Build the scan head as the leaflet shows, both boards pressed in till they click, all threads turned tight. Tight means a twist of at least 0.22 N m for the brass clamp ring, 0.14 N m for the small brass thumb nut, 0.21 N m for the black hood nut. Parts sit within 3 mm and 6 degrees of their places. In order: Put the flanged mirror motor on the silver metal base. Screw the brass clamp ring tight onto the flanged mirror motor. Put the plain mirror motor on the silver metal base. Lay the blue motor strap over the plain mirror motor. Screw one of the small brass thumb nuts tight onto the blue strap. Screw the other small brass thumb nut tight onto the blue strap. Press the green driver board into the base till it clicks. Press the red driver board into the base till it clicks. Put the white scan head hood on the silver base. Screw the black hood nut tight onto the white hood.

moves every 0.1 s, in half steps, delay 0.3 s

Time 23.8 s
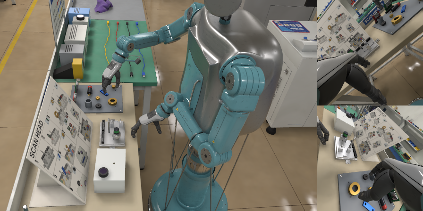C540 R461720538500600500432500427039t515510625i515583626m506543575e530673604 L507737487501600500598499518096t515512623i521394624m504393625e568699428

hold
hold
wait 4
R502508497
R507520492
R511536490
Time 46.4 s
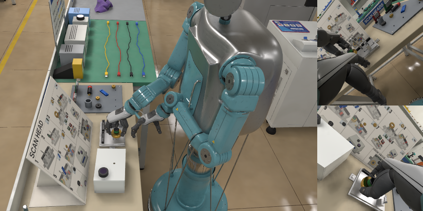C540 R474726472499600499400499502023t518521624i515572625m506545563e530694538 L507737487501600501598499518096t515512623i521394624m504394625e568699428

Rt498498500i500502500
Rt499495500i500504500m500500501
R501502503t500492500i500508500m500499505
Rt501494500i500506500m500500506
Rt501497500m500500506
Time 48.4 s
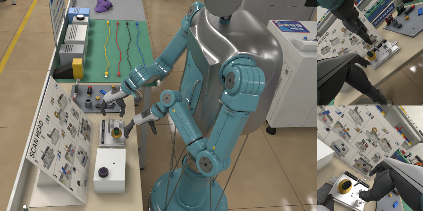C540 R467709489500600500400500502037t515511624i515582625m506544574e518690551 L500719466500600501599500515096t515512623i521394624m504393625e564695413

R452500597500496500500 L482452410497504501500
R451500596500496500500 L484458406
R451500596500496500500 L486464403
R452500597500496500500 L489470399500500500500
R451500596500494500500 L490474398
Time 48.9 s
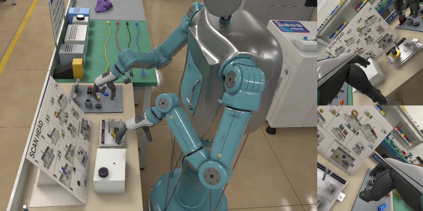C540 R454709515500600500400500497037t515511624i515582625m506544574e518687572 L494706442499600500599501512096t515512623i521394624m504393625e563687394

R450500598 L490476398
R450500598502496501500 L491476399
R452502597502494501500 L492478402
R454506596 L492478409
R457524586500496500500 L492484432
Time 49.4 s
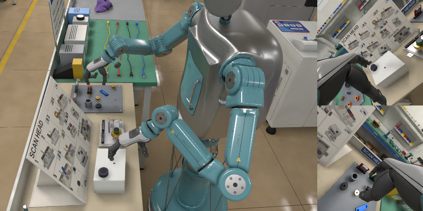C540 R441709541500600500400500492037t515511624i515582625m506544574e519680589 L491698415499600500599501512096t515512623i521394624m504393625e572672376

R464544571 L496490456
R476558547499498502500 L497496477
R488562523
R497550510
R499532502
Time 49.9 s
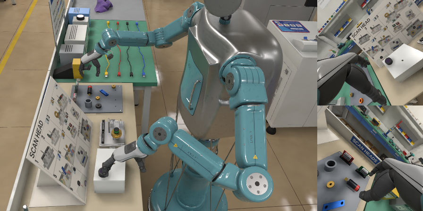C540 R431717562500600500401500489037t515511624i515582625m506544574e520675596 L490694399499600500599501512096t515512623i521394624m504393625e578663369

R500516500
hold
hold
hold
hold
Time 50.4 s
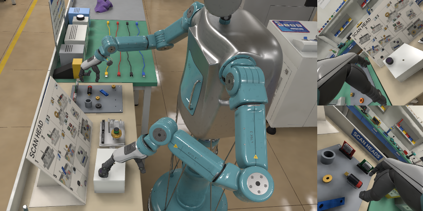C540 R430725563500600500401500488037t515511624i515582625m506544574e522677594 L490694399499600500599501512096t515512623i521394624m504393625e578663369

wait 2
R500508496t501506500i501494500
R501518491t501510500i501490500
R501534487t501507500i501493500m500500499
R501544487t500499500i500499500m500499500
R500540493t500503500i500498500
R499528497t500508499i500490499m500500499
R500514500t500501500i500498500m500501500
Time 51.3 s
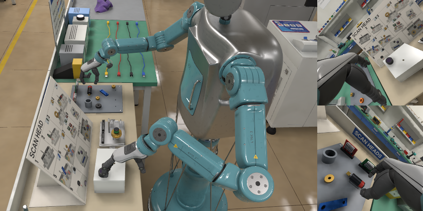C540 R431730561500600500401500488025t516519624i516574626m506544574e522680591 L490695399499600500599501512096t515512623i521394624m504393625e578663369

Rt500503500i500497500
Rt500499500i500503500m500500501
hold
Rt500502500i500497500
Rt500504500
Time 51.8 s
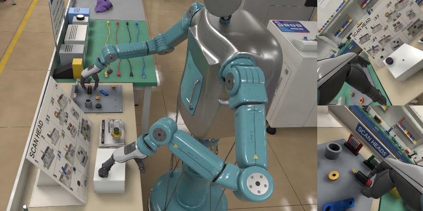C540 R431735560500600500401500489019t515523624i516570625m506544574e522681590 L490694399499600500599501512096t515512623i521394624m504393625e578663369

hold
Rt499504500i499495500
Rt499503500
Rt500503500i500495500
Rt500503500i501494500
Rt500504500i500496500
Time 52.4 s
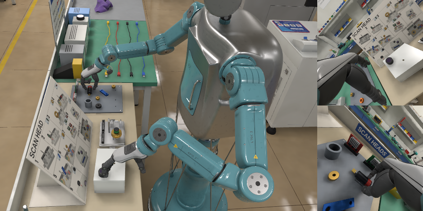C540 R431735560500600500401500488012t515527624i515565626m506544574e522681590 L490695399499600500599501512096t515512623i521394624m504393625e578663369

R500500500501500498500t501508498i501491497m500500499
Rt502517495i503482493m500500497
Rt503525491i505475489
Rm500500497
Rt503525491i505475490m500500497
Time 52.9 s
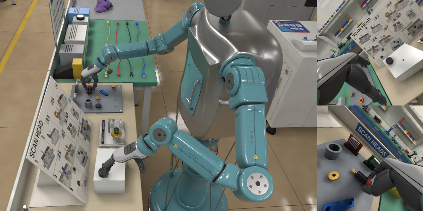C540 R430735560500600500401500489008t515530624i515562626m506544574e522680590 L490695399499600500599501512096t515512623i521394624m504393625e578663369

Rm500500497
Rm500500497
R500498500
R500490500m500500497
R500476500
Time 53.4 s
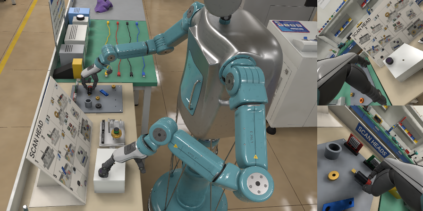C540 R430735560500600500401500489007t515530624i515561625m507544569e522680590 L490695399499600500599501512096t515512623i521394624m504393625e578663369

R502454497m500500497
R506438490
R518432471m500501497
R532438451
R546458432
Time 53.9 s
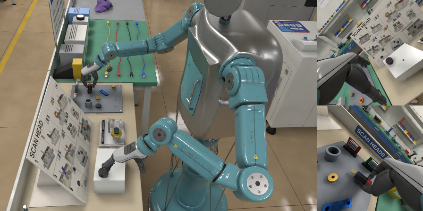C540 R431728560500600500401500489007t515530624i515560625m507544565e521679592 L490695399499600500599501512096t515512623i521394624m504393625e578663369

R556480415
R562494406
R563498405
R563498405
R561500404
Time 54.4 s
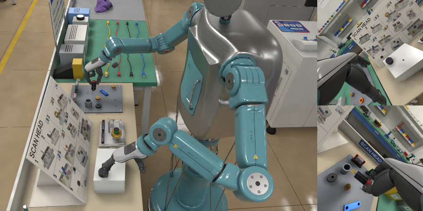C540 R442717543500600500401500489008t515530624i515560625m507545563e524683588 L490695399499600500599501512096t515512623i521394624m504393625e578663369

R560500405
R562500406
R563500405
R561502408e510518438
R551518423e513514452
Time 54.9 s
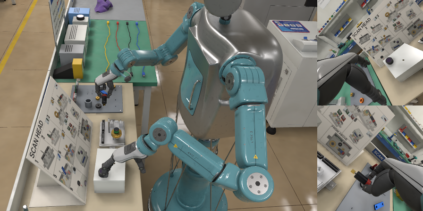C540 R458717518500600500401500489008t515530624i515560625m507545563e527691573 L490695399499600500599501512096t515512623i521394624m504393625e578663369

R537536443
R521540469
R507530488
R501516498
hold
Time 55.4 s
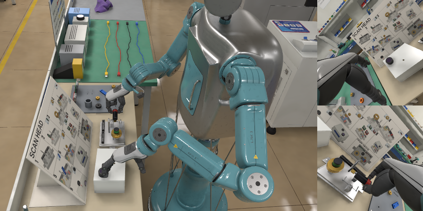C540 R471722498500600500401500489008t515530624i515560625m507545563e531695562 L490695399499600500599501512096t515512623i521394624m504393625e578663369

hold
hold
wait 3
R502500501498502511500
R503502502497502528500
R505506503496502530500
